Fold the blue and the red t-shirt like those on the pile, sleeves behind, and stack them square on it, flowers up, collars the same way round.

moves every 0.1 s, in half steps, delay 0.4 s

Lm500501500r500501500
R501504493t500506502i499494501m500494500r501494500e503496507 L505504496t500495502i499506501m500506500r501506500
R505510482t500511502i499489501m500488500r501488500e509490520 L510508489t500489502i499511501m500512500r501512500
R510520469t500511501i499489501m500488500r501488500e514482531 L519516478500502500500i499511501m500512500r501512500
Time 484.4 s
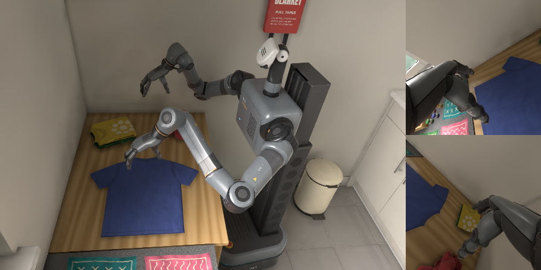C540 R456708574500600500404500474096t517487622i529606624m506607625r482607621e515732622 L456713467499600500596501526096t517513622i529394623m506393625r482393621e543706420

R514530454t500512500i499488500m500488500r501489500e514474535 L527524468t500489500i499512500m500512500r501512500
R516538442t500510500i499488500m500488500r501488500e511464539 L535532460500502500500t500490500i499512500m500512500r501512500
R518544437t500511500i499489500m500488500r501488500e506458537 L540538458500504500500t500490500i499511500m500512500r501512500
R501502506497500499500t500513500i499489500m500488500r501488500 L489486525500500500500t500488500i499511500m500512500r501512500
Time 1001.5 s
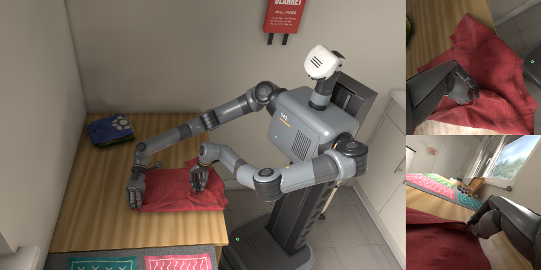C540 R449778460508585448479450416000t516538624i524550625m506551625r487548621e522720542 L515777488508585448549451428000t516462624i524450625m506449625r487453621e566692424

hold
hold
hold
hold
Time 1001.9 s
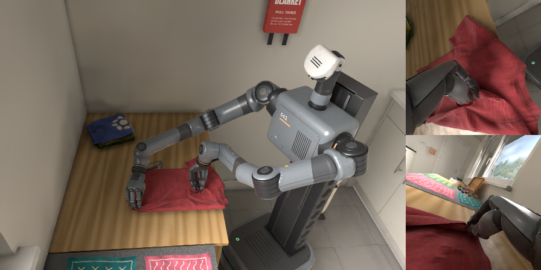C540 R449778460508585447479450416000t516538624i524550625m506551625r487548621e522720542 L514778491508585448549451428000t516462624i524450625m506449625r487453621e565693426

R499500498504500500500t505530486i499483492m500492495r500502500 L499498498503500501500t505470486i499516492m500508495r500497500
R501498497507500501500t503512494i500499498m500504498r499508500 L498496496507500501500t503488494i500501498m500496498r499493500
R503496497512500503500t501490499i502518501m500517499r498518501 L499496494514502502500t501511500i501485501m500482501r498475502
R503498497519500502500t501482500i502518500m500521500r498520500 L500496491519502502500t501520501i502478500m500478501r498473502
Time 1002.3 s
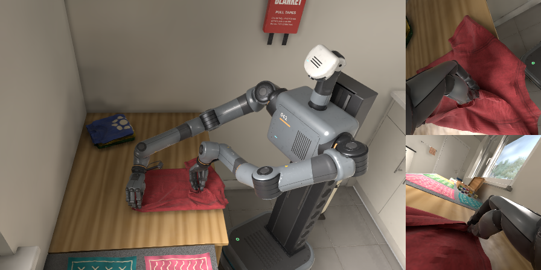C540 R449778460508585448479450416000t516538624i524550625m506551625r487548621e522720542 L515778491508585448549451428000t516462624i524450625m506449625r487453621e565693426

R500496496521498503500t501477501i502522499m500519500 L500496491521500503500t501523501i502477499m500481500r498481500e510502460
R501494493523498503500t500486501i501512499m500510500r499509499 L498494490523500503500t500513500i501487499m500491499r499493498
R502494495526498504500t500495500m500503500r499506500 L497494488525502502500i500496500
R502496495526498504500i500501500 L497494488526502504500r500500499
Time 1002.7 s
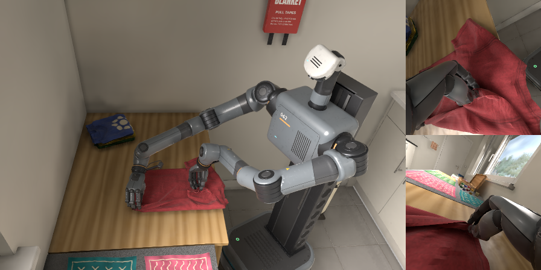C540 R449778460507588454479456413006t516537622i525558625m506560624r486559622e522720543 L514778490507589454549457424006t517463622i524443625m506439625r486438622e566693423

R500496496524498504500t500501500 L497494488526500504500t500499500m500501500
R502494495524500504500 L500496489525500502500
R502496495526500504500e485476496 L498496490526502504500
R501496497526498504500 L496496491524502504500
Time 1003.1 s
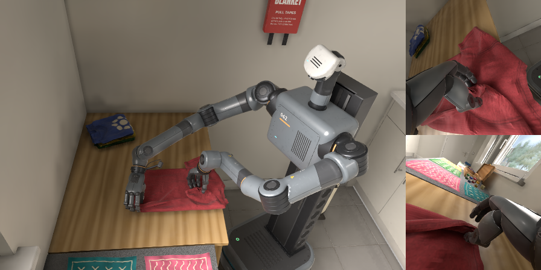C540 R450778459505596471481472406039t517519623i526574624m506574624r485572621e520716545 L514777489504596471549473417039t517481623i526426625m506426624r485426621e570694413

R500496496526498504500 L498496490525500502500
R502496495524498504500 L498494490525500502500
R504498494521498503500 L498496490523500503500
R503498497519498502500 L499498492519500502500
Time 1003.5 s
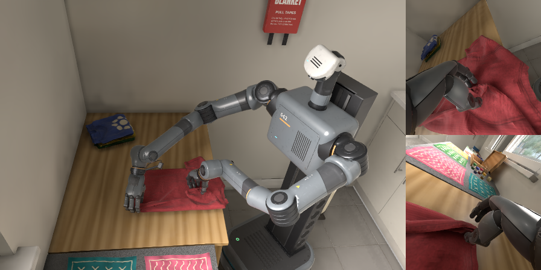C540 R449777459502599490482490402038t517519623i526574624m506574624r485574621e517712544 L513776487501599490549490413037t517480623i526426625m506426624r485426621e575697404

R501498497516500501500 L499498494514500502500
R501498497510500502500 L500498496510502502500
R501500497505500502500
L499500498502500499500
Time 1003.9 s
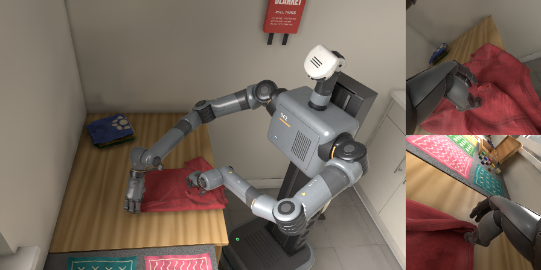C540 R450777459499600507484507402038t517520623i526574624m506574624r485574621e515708541 L512775485499600507548507413037t517480623i526426625m506426624r485426621e580700398

hold
L500500500
hold
R501498502
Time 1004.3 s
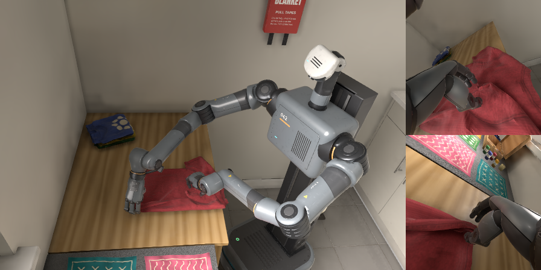C540 R450776459498599514483513402038t517520623i526574624m506574624r485574621e514707538 L512775485498599513548513413037t517480623i526426625m506426624r485426621e583701396

R500500504502498499500 L497502503503500501500
R502502510504496498500 L491504509505502502500e493498508
R503502516504494500500 L487506515507504501500
R500504524506492499500 L485508520507504501500
R501504530506494499500 L485508531507504501500
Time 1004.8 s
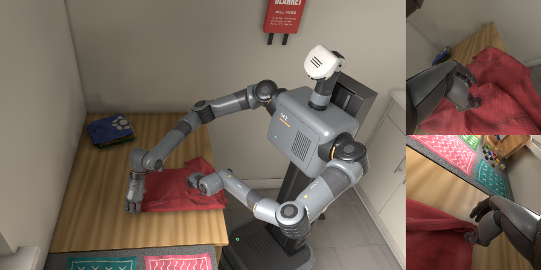C540 R450776459498599514483513402038t517520623i526574624m506574624r485574621e514707538 L512775485498599514548513413037t517480623i526426625m506426624r485426621e583701396

R500502535 L488506536
R499502538 L491504539
R497502537 L492504541501500502500
R497502537 L493502543
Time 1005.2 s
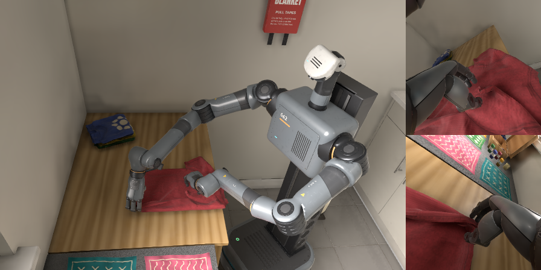C540 R450777463497598518488517402038t517520623i526574624m506574624r485574621e513707539 L509776489497598519545518413037t517480623i526426625m506426624r485426621e581702399

R497500532 L495502542
R497500532 L496502544
R497500532 L495500542
R498496529498500501500 L497496532497498499500
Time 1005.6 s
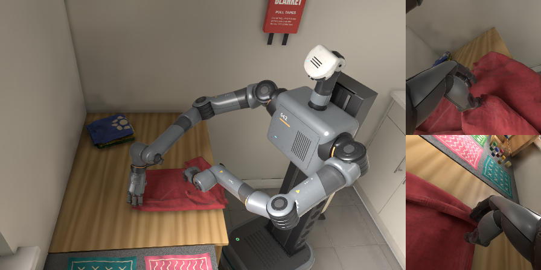C540 R449778471497598518488518402038t517520623i526574624m506574624r485574621e514707545 L507777498497598520544520413037t517480623i526426625m506426624r485426621e578705406

R502490523496500500500 L497492521493496499500e488488517
R502478519493500499500 L497480512491494500500e487482510
R504468518490498498500 L497470508490494498500
R505462515491500500500 L499462507490494498500
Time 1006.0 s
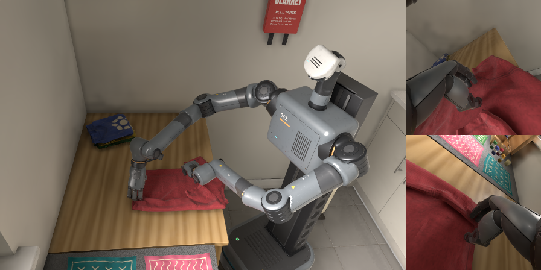C540 R449778478497598518488518402038t517520623i526574624m506574624r485574621e515706550 L506778507497598520545519413037t517480623i526426625m506426624r485426621e575706413

R505462511493500499500e502482528 L499462507490494498500
R505468506495500498500e500482520 L499466503493496499500
R503476501495500498500 L500476500496498500500
R503488501 L499488498
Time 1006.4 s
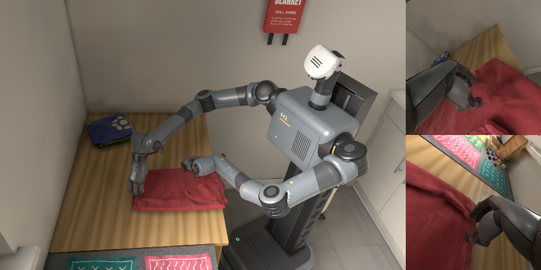C540 R449772482498599512489512401038t517520623i526574624m506574624r485574621e516704557 L505773509498599513549513413037t517480623i526426625m506426624r485426621e572703416

L500496500
hold
hold
L504498489
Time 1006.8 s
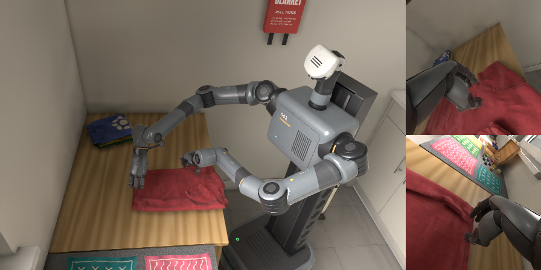C540 R450766483499600508489508401038t517520623i526574624m506574624r485574621e517701561 L505766510498600509551508414037t517480623i526426625m506426624r485426621e571699415

R500498500498500501500 L507496477497500499500
R500494500496500500500 L510492465495498498500
R501494502496498500500 L512490455495498498500
R502494505495498498500 L515490445496498500500
R502492505493498499500 L518488437493498499500
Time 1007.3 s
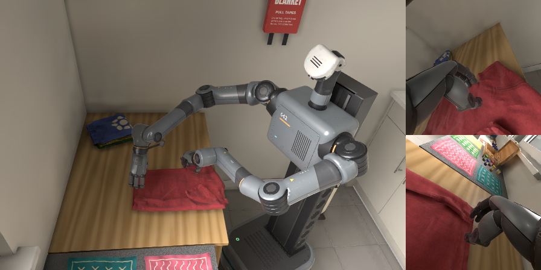C540 R450766484499600508489508401038t517520623i526574624m506574624r485574621e517701562 L505766509498600509551508414037t517480623i526426625m506426624r485426621e571699414

R502492505493500499500 L517488435492498497500
R505494506494500501500 L515490436493498499500e520476456
R507494506496498500500 L510490436496496500500e520476458
R510494507497496499500 L506490436497496499500
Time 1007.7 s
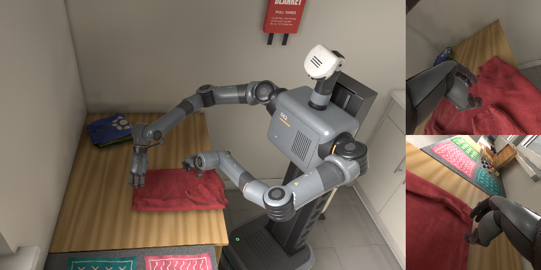C540 R450765484499600505490505401038t517520623i526574624m506574624r485574621e517701563 L508764499499600505552505415037t517480623i526426625m506426624r485426621e574696407

R514496507500496500500 L498492433499498498500
R517496508500496500500 L488492431499498498500
R521496508500494500500 L483492433500496500500
R523496512500494500500 L477494436
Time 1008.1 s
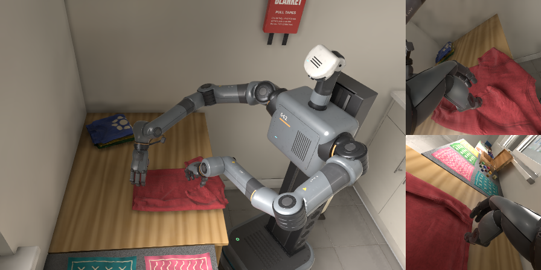C540 R451764485500600500491500400038t517520623i526574624m506574624r485574621e518701565 L511762485499600500554501416037t517480623i526426625m506426624r485426621e579692396

R525496511500496500500 L472494438500496500500
R527498512499494498500 L467492442
R530498513499494498500 L462494445499496498500
R533498514500494500500 L455496446
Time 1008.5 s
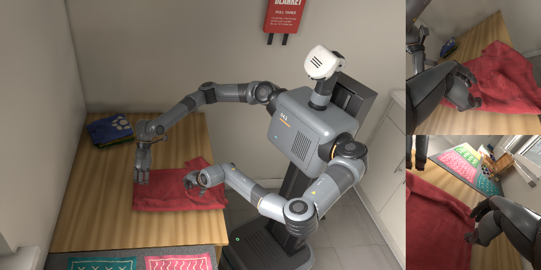C540 R455763487500600500495500400038t517520623i526574624m506574624r485574621e520700569 L509760470500600500556500417037t517480623i526426625m506426624r485426621e584688389

R535498515500494500500 L453498449500496500500
R537500514502494499500 L452498452500494500500e488498512
R534500513502494499500 L457500458
R531498510 L461498463498496501500
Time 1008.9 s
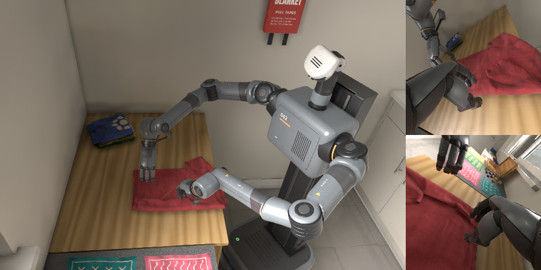C540 R461762489500600499499499400038t517520623i526574624m506574624r485574621e523699574 L502759457500600500558500419037t517480623i526426625m506426624r485426621e586687387

R525498506500498500500e507484516 L471500474
R518500505500498500500 L479500483501498502500
R508500503 L490500492501498502500
R503500501
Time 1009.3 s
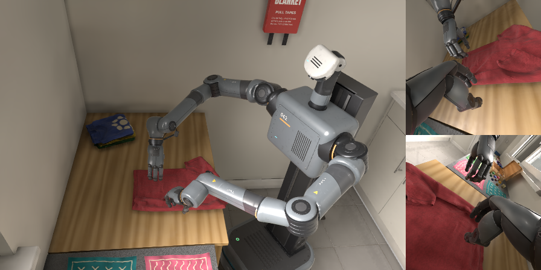C540 R469762493500600500503500400038t517520623i526574624m506574624r485574621e526697579 L492758446501600500561500421037t517480623i526426625m506426624r485426621e583687390

L500500500
hold
hold
B500500499
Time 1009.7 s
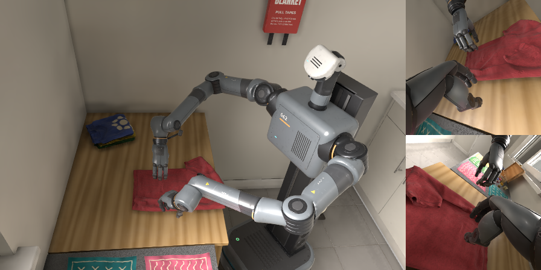C540 R473762494500600500504500400038t517520623i526574624m506574624r485574621e527694582 L487758442500600500562500422037t517480623i526426625m506426624r485426621e582688392

L501500497 B500500498
R501500497500498500500 B500500496
R500500496 L501500497 B500500495
R499500494 L502500495500498500500 B500500494
R500500491 L503500492 B500500493
R501500488500498500500 L504500489500498500500 B500500492
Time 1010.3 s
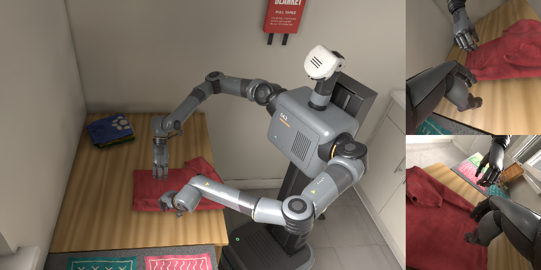C540 R473762494500600500504500400038t517520623i526574624m506574624r485574621e527694582 L487758442500600500562500422037t517480623i526426625m506426624r485426621e581688392

R501500488 L506498489500498500500 B500500491
R501500484500496500500 L507498486500496500500 B500500490
R501500482 L508500483 B500500489
R500498480500496500500 L507500481500496500500 B500500488
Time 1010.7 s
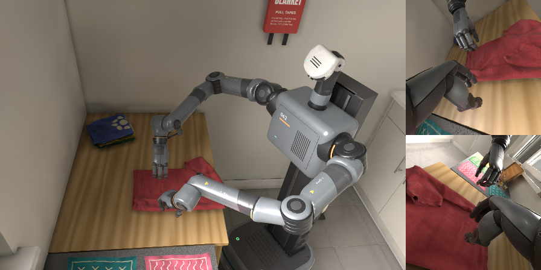C540 R472762495500600500504500400038t517520623i526574624m506574624r485574621e528695583 L486758443500600500562500421037t517480623i526426625m506426624r485426621e580688392

R501500478500496500500 L508500479500496500500 B500500487
R502500475500496500500 L510500478500496500500 B500500486
R501500473500494500500 L511500475500494500500e512488483 B500500485
R500500471500494500500 L510500474499494498500e513490485 B500500484
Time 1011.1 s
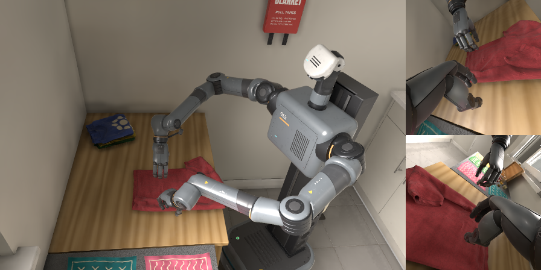C540 R472762496500600500503500400038t517520623i526574624m506574624r485574621e529697584 L486758444500600500561500421037t517480623i526426625m506426624r485426621e579688391

R499498470500494500500 L512498473500494500500e514492483 B500500483
R500500467500494500500 L513500470500494500500e518496481 B500500482
R501500464498494501500 L512500468500494500500e520496480 B500500481
R501500464500494500500 L513500466500494500500 B500500480
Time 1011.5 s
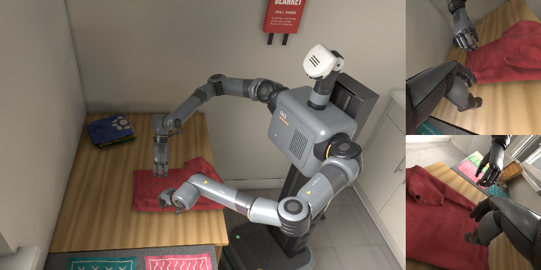C540 R473762497500600500503500400038t517520623i526574624m506574624r485574621e531699584 L486758445500600500561500421037t517480623i526426625m506426624r485426621e578687389

R500500461500492500500 L515500465500492500500 B500500480
R501500458500492500500 L514500463500492500500 B500500480
R501500458500492500500 L515500460499492498500 B500500479
R501498458500492500500 L515500460500492500500 B500500478
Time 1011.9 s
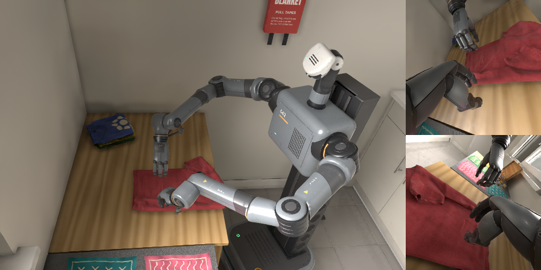C540 R472762499500600500502500400038t517520623i526574624m506574624r485574621e532701584 L485758446500600500560500420037t517480623i526426625m506426624r485426621e575685388

R500498456498492501500 L516500462500492500500 B500500477
R501500453498492501500 L517500459500492500500 B500500476
R501500453500492500500 L518500457500492500500 B500500476
R500500452500492500500 L517500455500490500500e528484474 B500500476
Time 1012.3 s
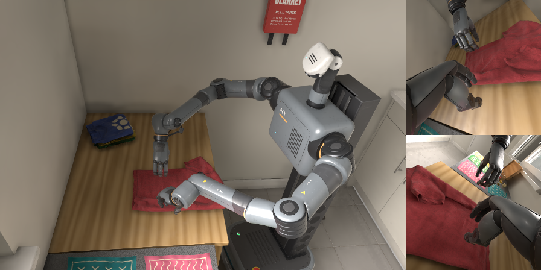C540 R473762499500600500502500400038t517520623i526574624m506574624r485574621e534703583 L485758446500600500560500420037t517480623i526426625m506426624r485426621e574684386

R501500449500490500500 L517500455499490498500 B500500476
R501498449500490500500 L517498455499492498500 B500500476
R499498450500490500500 L519500454500492500500 B500500476
R501500449500490500500e481498463 L518500452500490500500 B500500475
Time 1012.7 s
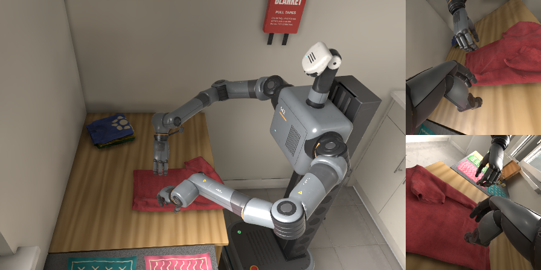C540 R472762500500600500501500400038t517520623i526574624m506574624r485574621e536705583 L485758448500600500559500419037t517480623i526426625m506426624r485426621e572683384

R501500449498492501500e482496464 L519500454500490500500 B500500475
R499500450498492501500 L519500454500490500500 B500500475
R500500447500490500500 L519500454500490500500 B500500475
R500498447500490500500 L518500452500490500500 B500500475
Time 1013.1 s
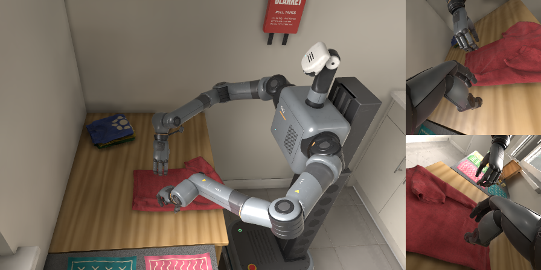C540 R473762500501600500501500400038t517520623i526574624m506574624r485574621e537707581 L485758448500600500559500419037t517480623i526426625m506426624r485426621e569681383

R500500447500490500500 L517500451500490500500 B500500476
R500500447501490502500 L518500452499490498500 B500500476
R500500447501490502500 L518500452499490498500 B500500476
R499500450500490500500 L517498455500492500500 B500500476
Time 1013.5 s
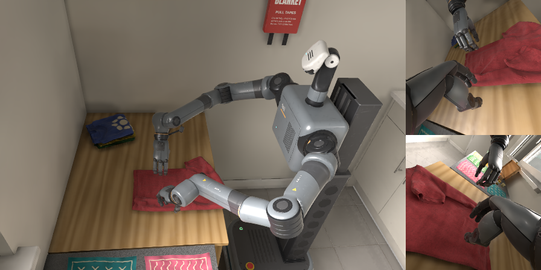C540 R472762501500600500500500400038t517520623i526574624m506574624r485574621e539707579 L485758448500600500559500419037t517480623i526426625m506426624r485426621e567678382

R500500452498492501500 L517500455500492500500 B500500476
R502500451498492501500 L517500455500490500500 B500500476
R500498452500490500500 L517498455500490500500 B500500477
R499498450500490500500 L518500457500490500500 B500500478
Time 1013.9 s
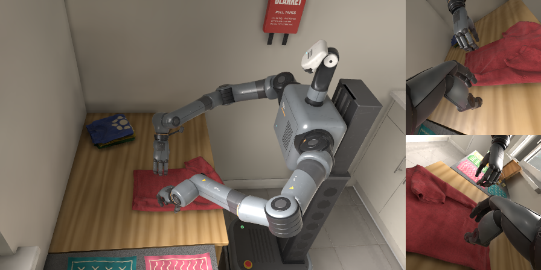C540 R473762501500600500500500400038t517520623i526574624m506574624r485574621e541707576 L485758448500600500559500419037t517480623i526426625m506426624r485426621e566676381

R499500450500492500500 L517500455500492500500 B500500479
R500500452500492500500 L518500457500492500500 B500500479
R501500453500492500500 L516500458500492500500 B500500480
R501500458500492500500 L516500462499492498500 B500500480
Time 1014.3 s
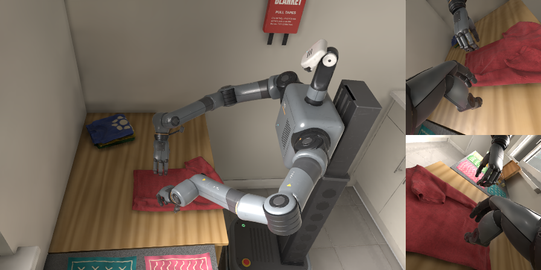C540 R473762501500600500500500400038t517520623i526574624m506574624r485574621e543706573 L484758448500600500559500419037t517480623i526426625m506426624r485426621e564673381

R501500458501492502500 L514500463499492498500 B500500481
R501500458501492502500 L514500463500492500500 B500500482
R500500461498492501500 L514500463500492500500 B500500483
R500498461498492501500 L515500465500492500500 B500500484
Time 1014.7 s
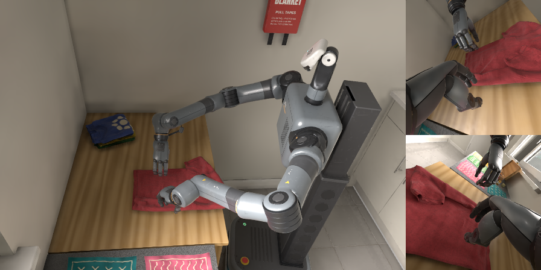C540 R473762500501600500500500400038t517520623i526574624m506574624r485574621e545705569 L485758447500600500559500419037t517480623i526426625m506426624r485426621e564670381

R501498464500494500500 L514500467500494500500 B500500485
R500500467500494500500 L513498470500494500500 B500500486
R499500468500494500500 L511498471500494500500 B500500486
R499500470500494500500 L510500474500494500500 B500500487
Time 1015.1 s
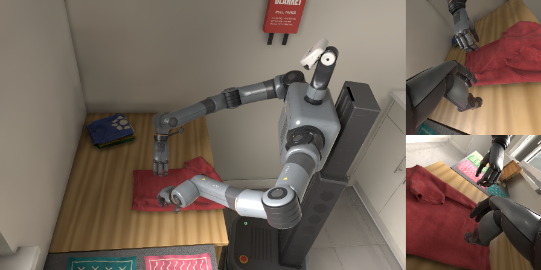C540 R473762499500600500501500400038t517520623i526574624m506574624r485574621e547704565 L485758447500600500560500420037t517480623i526426625m506426624r485426621e563667382

R500498471500494500500 L510500474500494500500 B500500489
R501500473500496500500 L509500476500496500500 B500500490
R502500475500496500500 L508500479500496500500 B500500491
R501500478500496500500 L509500481499496498500 B500500492
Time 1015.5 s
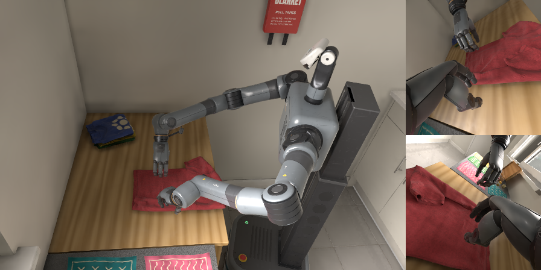C540 R472762499500600500502500400038t517520623i526574624m506574624r485574621e548702561 L485758446500600500560500420037t517480623i526426625m506426624r485426621e562664383

R501500482500496500500 L507500481499496498500 B500500493
R500498485 L506500484500496500500 B500500494
R500500485500498500500 L505500487 B500500495
R500500487500498500500 L506498489500498500500
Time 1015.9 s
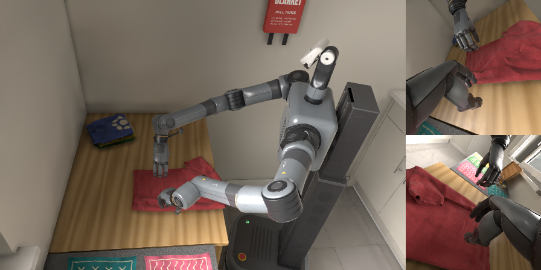C540 R473762498500600500502500400038t517520623i526574624m506574624r485574621e549700556 L485758445500600500560500420037t517480623i526426625m506426624r485426621e562662384

R501500488 L505498491500498500500 B500500498
R499500494501498502500 L504500494500498500500
R500500496 L502500495
R500500496
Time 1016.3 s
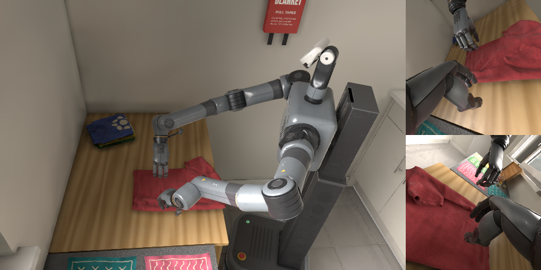C540 R472762497500600500503500400038t517520623i526574624m506574624r485574621e549698552 L486758444500600500561500421037t517480623i526426625m506426624r485426621e562661384

R501500497
hold
R500500500 L501500497
hold
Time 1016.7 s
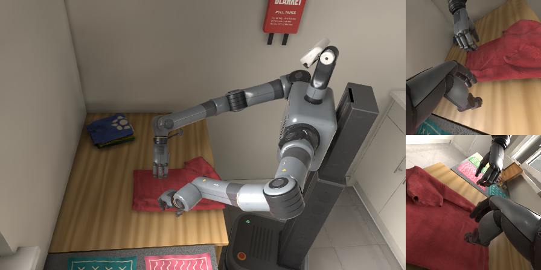C540 R473762496500600500504500400038t517520623i526574624m506574624r485574621e549697551 L486758443500600500562500421037t517480623i526426625m506426624r485426621e563660384

hold
hold
R509500509500502500500t500503500i500497500m500497500r500498500 L495500504t500501500i500501499m500499500r500503500
R516500521t500507499m500499500 L488500512t500495499i500504499m500501500
